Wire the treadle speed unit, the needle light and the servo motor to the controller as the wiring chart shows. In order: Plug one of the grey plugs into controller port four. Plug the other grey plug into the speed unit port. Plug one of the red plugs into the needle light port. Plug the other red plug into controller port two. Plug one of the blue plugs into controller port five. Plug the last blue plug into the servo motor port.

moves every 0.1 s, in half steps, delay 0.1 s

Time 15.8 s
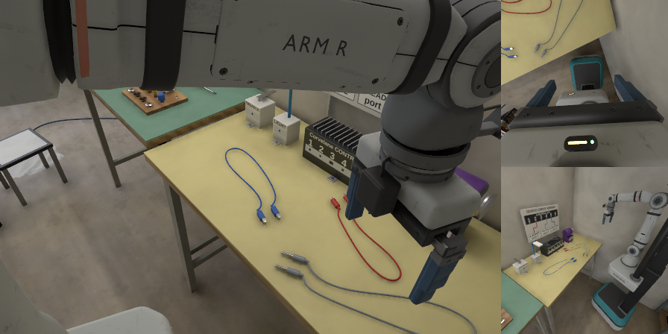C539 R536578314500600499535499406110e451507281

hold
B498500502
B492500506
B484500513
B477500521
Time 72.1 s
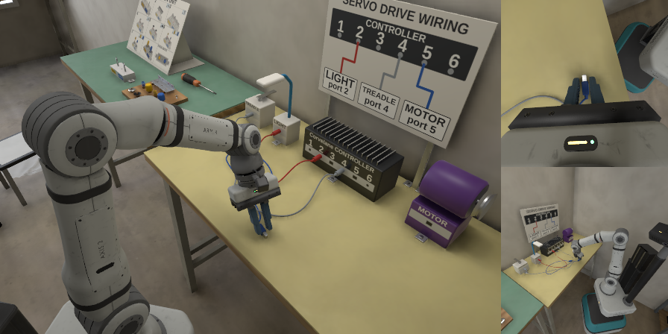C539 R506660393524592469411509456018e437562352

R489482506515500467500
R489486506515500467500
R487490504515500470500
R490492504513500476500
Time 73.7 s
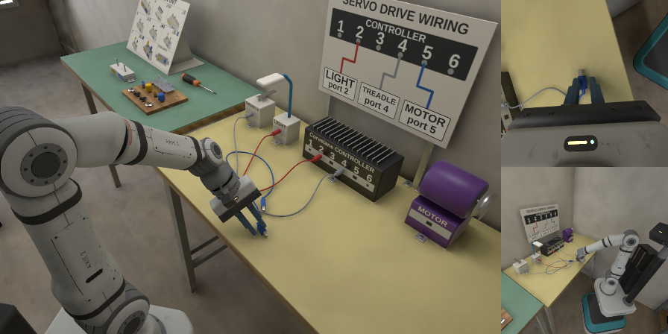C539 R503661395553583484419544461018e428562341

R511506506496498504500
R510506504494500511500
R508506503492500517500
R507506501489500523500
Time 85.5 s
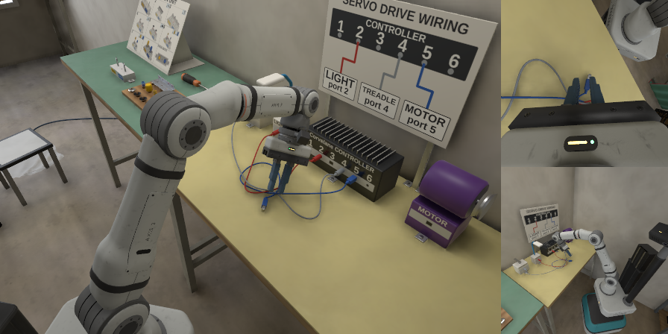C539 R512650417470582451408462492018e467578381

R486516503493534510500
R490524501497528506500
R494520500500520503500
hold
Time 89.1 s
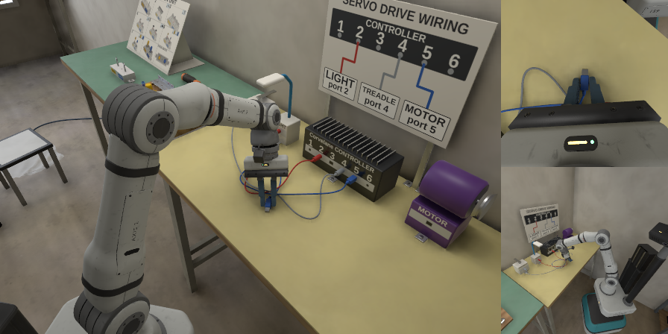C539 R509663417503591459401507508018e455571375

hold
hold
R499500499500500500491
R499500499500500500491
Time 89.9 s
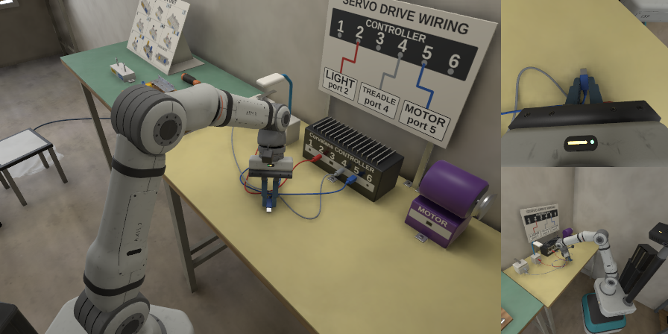C539 R510663417497591459400500508014e457572376

R500500500
hold
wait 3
R500490483500496500500
R498480465500490500500
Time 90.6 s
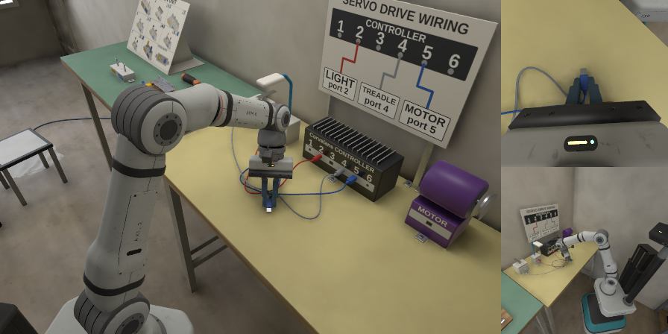C539 R510663417497591459400500508014e457572376

R500464441500482500500
R504458428499476499500
R518464433497468500500
R534476452497464500500
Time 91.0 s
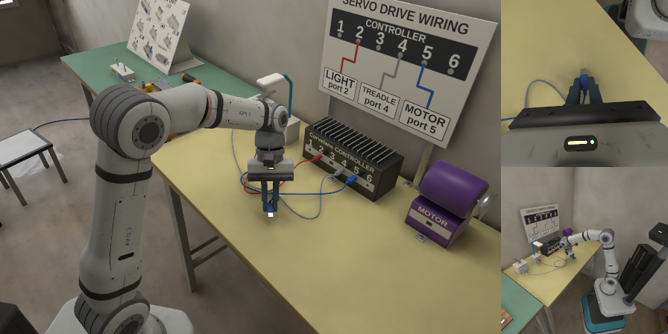C539 R510657406502591459400500496014e451567367

R547486470497462500500
R549492479499462499500
R554496486499462499500
R554496486499462499500
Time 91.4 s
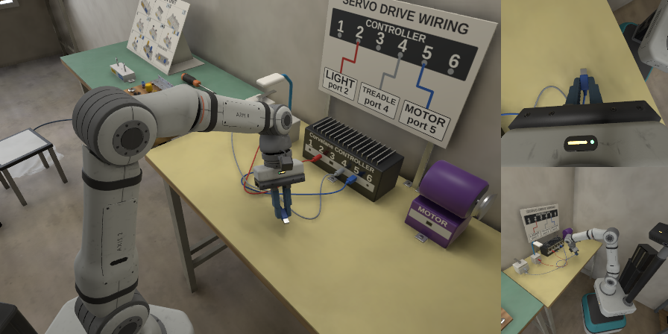C539 R517653399512591459404500472014e449566362

R552496487499460499500
R552496487497460497500
R552496487499462496500
R552496487500462497500
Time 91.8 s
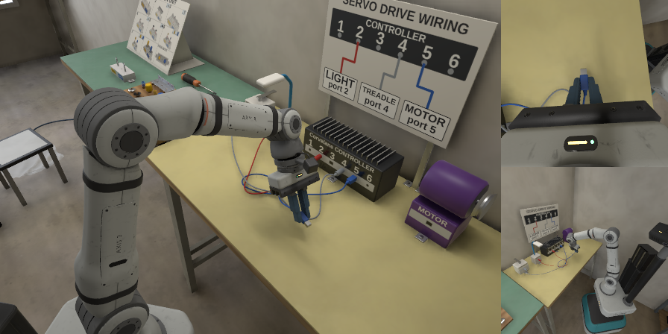C539 R530653395525590464418499442014e450566360

R552494487499462499500
R552496487499462499500
R552498487500462497500
R551496486500462497500
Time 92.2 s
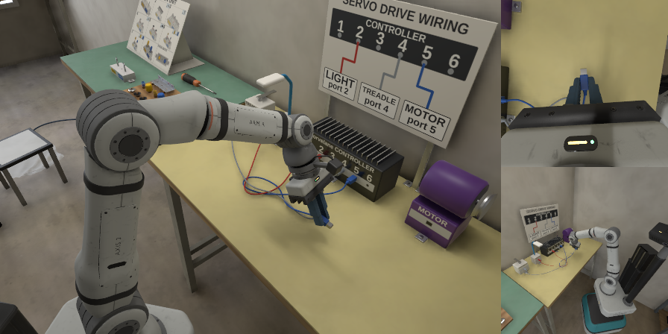C539 R542652393534590472438499422014e451565358

R552494487499462496500
R552496487499462496500
R551496489500462497500
R551496489500462497500
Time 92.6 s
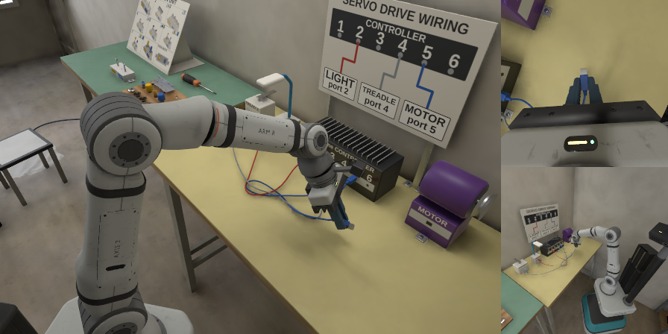C539 R553651390543589483463500407014e453566356

R549496487500462497500
R551496486500462497500
R552496487500462497500
R552496487499462496500
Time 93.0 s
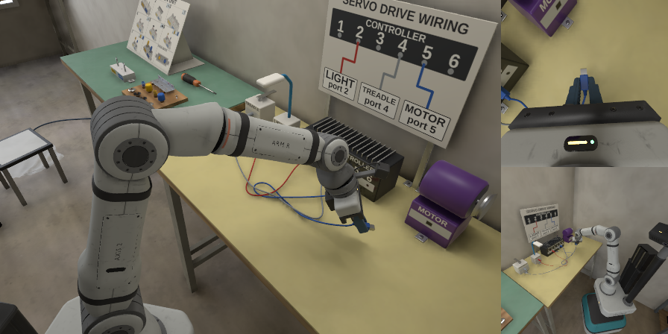C539 R564651387547588496491500400014e457566355

R549494487499462496500
R548496486500462497500
R549498487500462497500
R551498489500462497500
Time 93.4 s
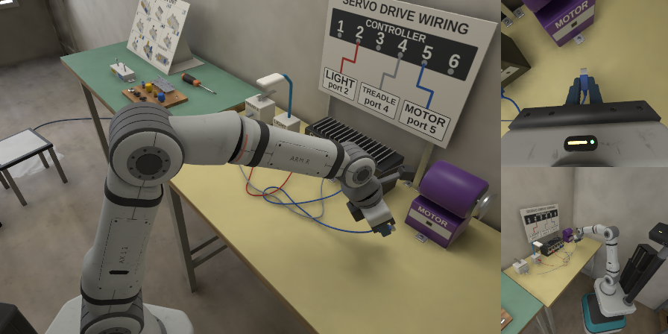C539 R575650384548587509519500402014e463568353

R551500491500462497500
R549506496501462493500
R550518504504464490500
R545524514507468487500
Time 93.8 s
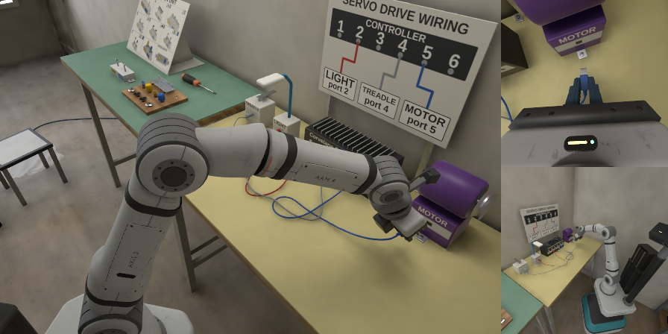C539 R586650383545586523546500411014e472572351

R537528517507474487500
R526524517506482489500
R513514510
hold
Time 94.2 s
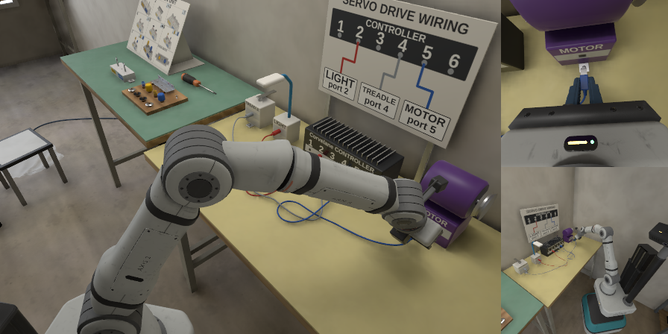C539 R594656386546581537563500422014e481576351

R499500501501498499500
R500500500
R500500500500500500500
hold
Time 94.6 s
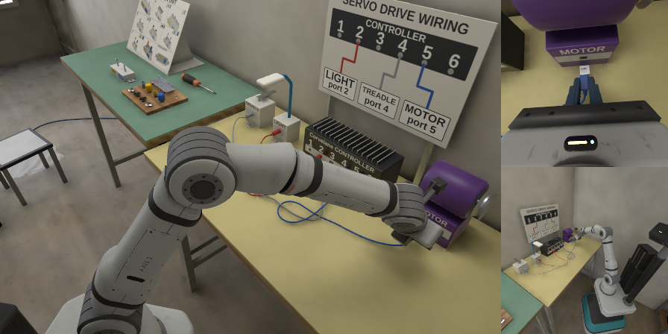C539 R594657387546580538564500423014e481577351

hold
hold
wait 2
R510494507500498500500
R520488511
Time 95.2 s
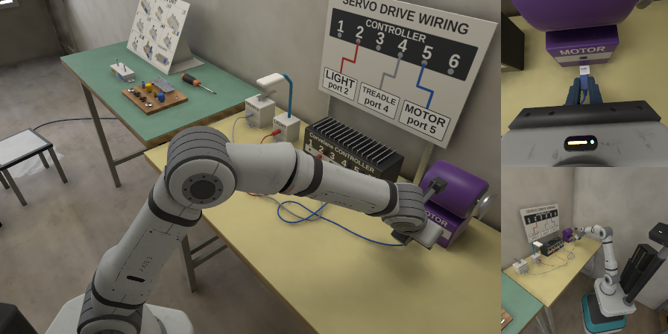C539 R594657387546580538564500423014e481577351

R520492511
R513496510
R510498510
R513500510
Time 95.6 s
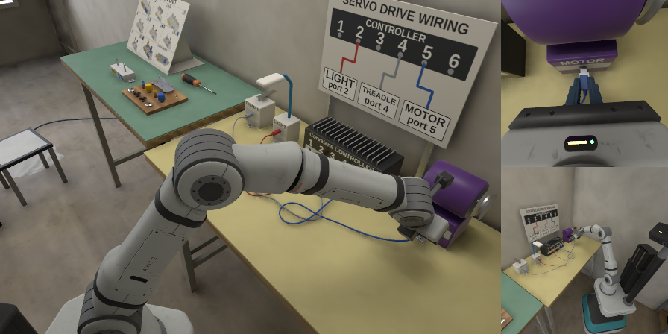C539 R598655389546580538564500423014e484578352

R516500513
R518500515
R518500515501500499500
R520500517
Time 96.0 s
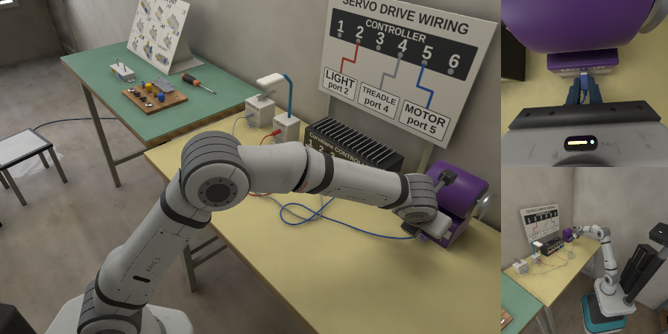C539 R600655391545581538564500423014e486580353

R514500511
hold
hold
R506500506
R499500499
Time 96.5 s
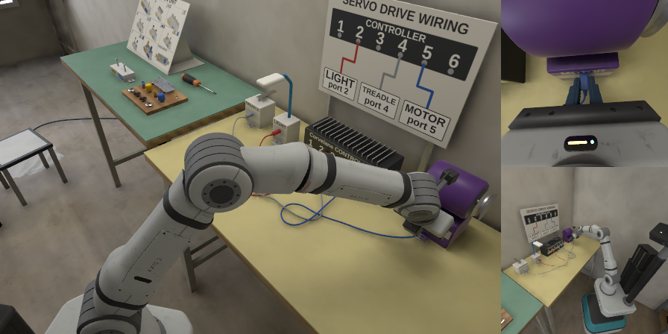C539 R600655392545581538565500424014e487581353

R497500497
hold
hold
hold
R497500497500500500513
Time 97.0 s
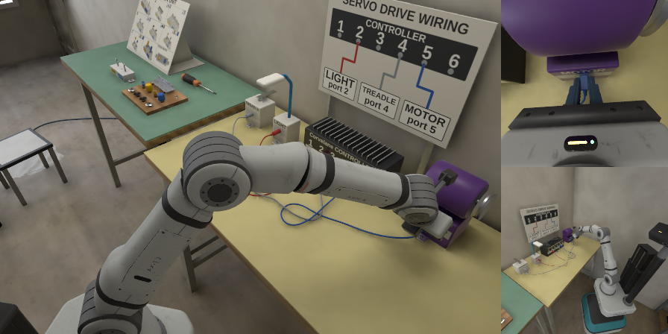C539 R600655392546580539564500423014e486580353

hold
hold
hold
R494494497
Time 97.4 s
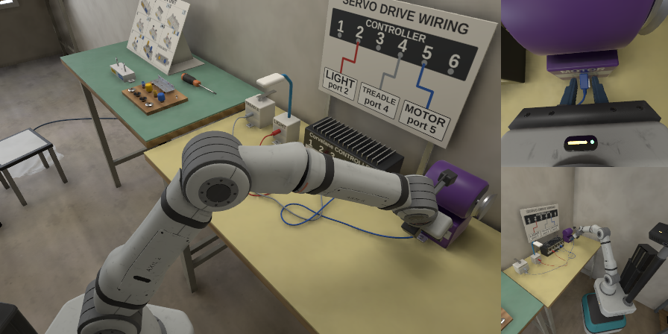C539 R600655391546580539564500423027e486580352

R487484490
R474468480
R462452468
R450440459
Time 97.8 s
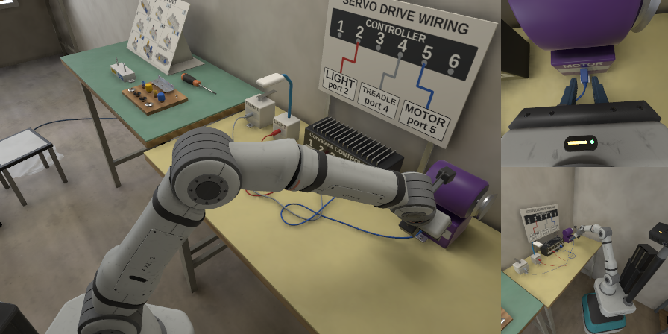C539 R596650388546580539564500423027e482578351

R446436455
R446438458499500501533
R449440458
R456450465
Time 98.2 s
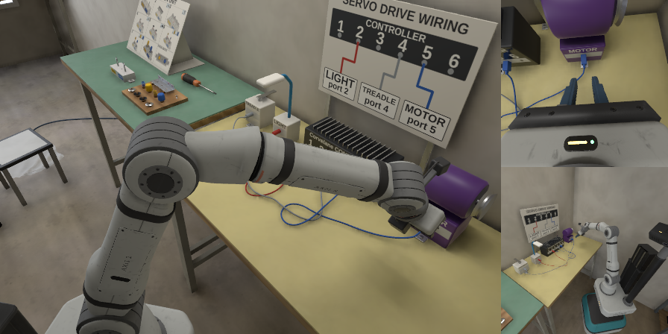C539 R585637379546580539564500423027e469570347

R467464473
R483480486
R494492494
hold
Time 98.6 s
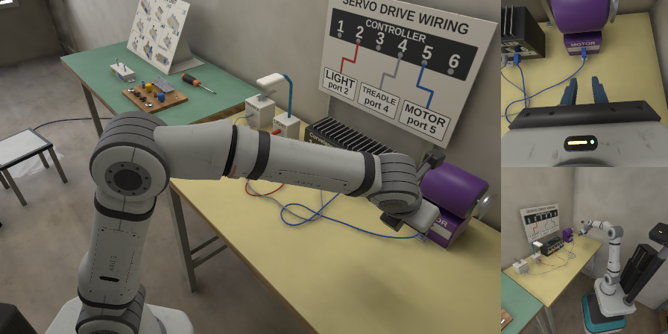C539 R579630374546580538564500423027e461567345

hold
hold
hold
hold
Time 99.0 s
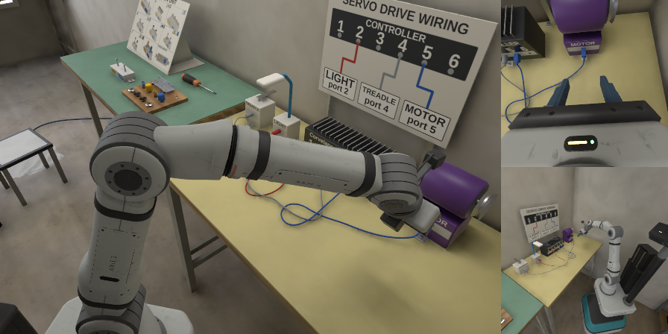C539 R579630374546580538564500423060e461567345

hold
hold
hold
hold
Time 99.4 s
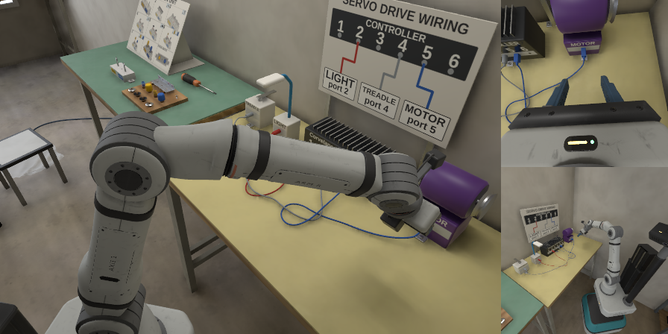C539 R579630374546580538564500423060e461567345

hold
hold
hold
